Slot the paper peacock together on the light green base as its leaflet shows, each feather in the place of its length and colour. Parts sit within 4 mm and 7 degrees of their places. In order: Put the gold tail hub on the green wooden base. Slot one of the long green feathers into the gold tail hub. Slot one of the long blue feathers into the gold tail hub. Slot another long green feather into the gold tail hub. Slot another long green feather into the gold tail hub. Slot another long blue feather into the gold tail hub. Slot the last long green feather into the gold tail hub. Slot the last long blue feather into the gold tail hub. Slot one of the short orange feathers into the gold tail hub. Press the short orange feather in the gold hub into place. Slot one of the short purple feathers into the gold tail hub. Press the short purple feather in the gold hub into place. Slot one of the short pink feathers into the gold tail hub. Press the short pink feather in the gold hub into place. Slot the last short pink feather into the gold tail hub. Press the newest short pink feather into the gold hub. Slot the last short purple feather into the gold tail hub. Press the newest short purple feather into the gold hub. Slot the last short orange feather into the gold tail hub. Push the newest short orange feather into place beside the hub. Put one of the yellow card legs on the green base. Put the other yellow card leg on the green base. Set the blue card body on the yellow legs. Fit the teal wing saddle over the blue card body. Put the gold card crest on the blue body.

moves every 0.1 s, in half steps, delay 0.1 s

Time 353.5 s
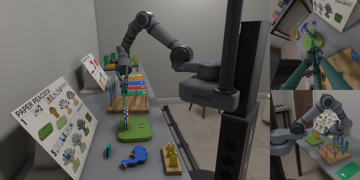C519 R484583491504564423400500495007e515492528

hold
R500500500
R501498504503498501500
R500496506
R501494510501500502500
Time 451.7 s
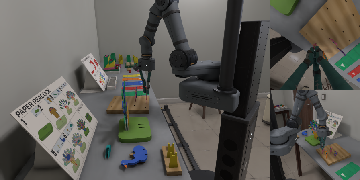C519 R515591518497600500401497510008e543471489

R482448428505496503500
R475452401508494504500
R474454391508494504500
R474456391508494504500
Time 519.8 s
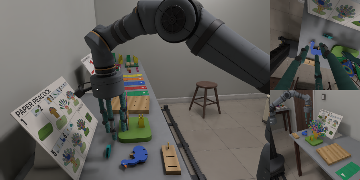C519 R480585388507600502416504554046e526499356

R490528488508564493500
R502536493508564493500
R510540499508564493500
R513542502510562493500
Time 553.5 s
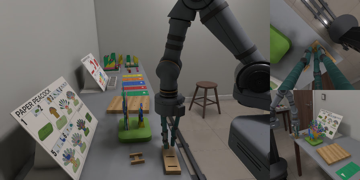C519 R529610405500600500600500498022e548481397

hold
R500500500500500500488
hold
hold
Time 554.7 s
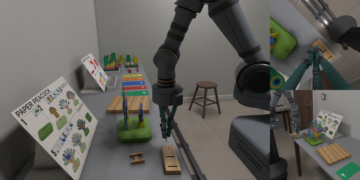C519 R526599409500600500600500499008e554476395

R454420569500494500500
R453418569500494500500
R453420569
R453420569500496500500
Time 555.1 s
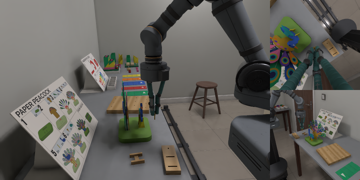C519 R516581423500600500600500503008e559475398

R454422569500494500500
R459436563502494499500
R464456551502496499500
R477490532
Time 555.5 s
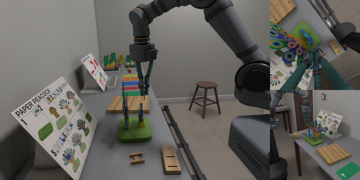C519 R507566437500600500600500506008e555479404

R490520516
R498526507
R499518503
R500510500
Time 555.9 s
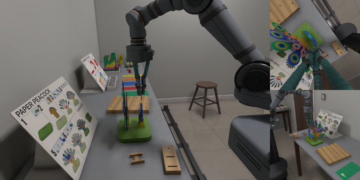C519 R504568440501600500600499507008e551483407

R500506500
hold
hold
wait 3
R498504501
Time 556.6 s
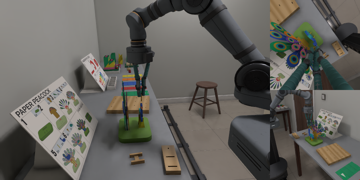C519 R504570440500600500600500507008e551483407

R498508501498500501500
R498508501
R500506500
R502504499
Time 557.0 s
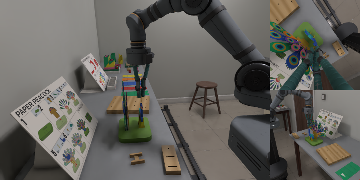C519 R504571440500600499600500507008e551483407

hold
R500500500
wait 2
R500504500
R500508500
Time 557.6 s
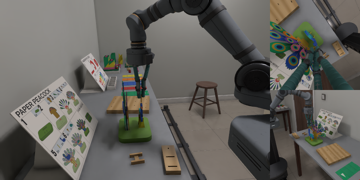C519 R504571440500600500600500507008e551483407

R500508500
R500506500
hold
hold
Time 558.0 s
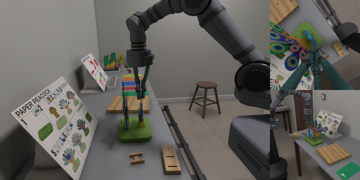C519 R504573440500600500600500507008e551484408

hold
R500510500
R500518500
R500514500
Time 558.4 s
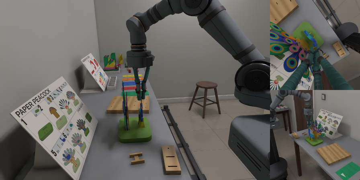C519 R504574440500600499600500507008e551484408

hold
hold
hold
R498500501501500502508
hold
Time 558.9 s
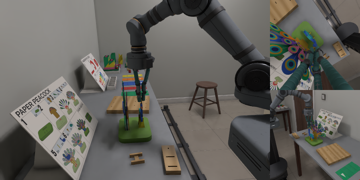C519 R504575440500600499600500507008e550484408

R500500500500500500500
hold
hold
hold
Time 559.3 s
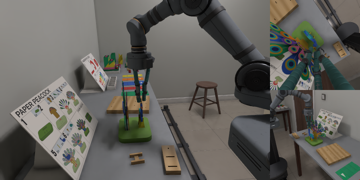C519 R504576440500600500600500507016e550484408

hold
hold
hold
hold
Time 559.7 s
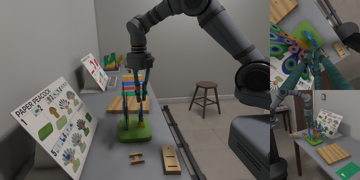C519 R504576440500600500600500507016e550484408

R500496500
R502476499
R509456495500500500531
R540454479
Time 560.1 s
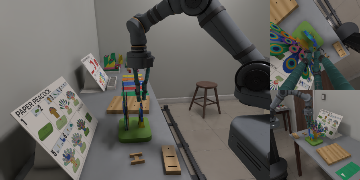C519 R504572440500600500600500507016e552482407

R574460462500500500533e564448457
R596466451
R600470444
R598474446
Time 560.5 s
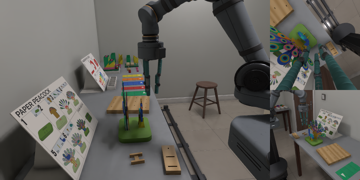C519 R518564433499600500600501507039e564474399

R592478452
R575482460
R556486470
R533492484
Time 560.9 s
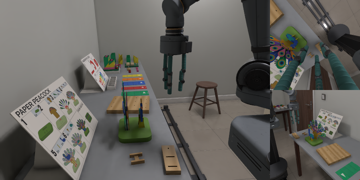C519 R537559423498600501600502507050e583467389

R515498493
hold
R502500499
hold
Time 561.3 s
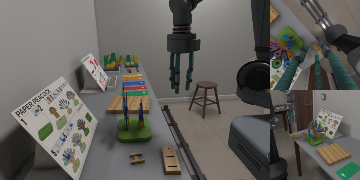C519 R542558421499600500600501507050e587467386

hold
hold
hold
hold
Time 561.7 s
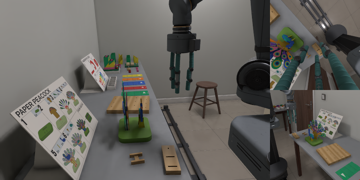C519 R542558421500600500600501507050e587467387

hold
hold
hold
hold
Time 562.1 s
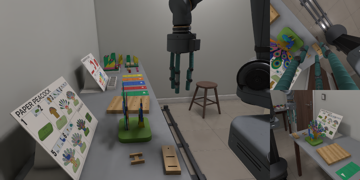C519 R542558421500600500600500507050e587467387

done
